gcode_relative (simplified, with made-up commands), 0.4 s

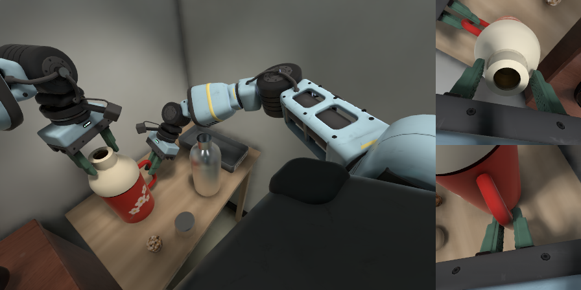R 597 -131 104, 0 66 -75, 100 0 0, 14. L 568 -36 256, 0 0 -100, -54 84 0, 66. Base. Camera 177 -55 566, 53 -49 -70, -68 -73 0

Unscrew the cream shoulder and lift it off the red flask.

T1 G91 G1 X0.0 Y0.0 Z0.0 A0.0 B0.0 C0.0 S0.0
T2 G91 G1 X0.1 Y0.3 Z-0.1 A-0.1 B-0.1 C-9.2 S66.2
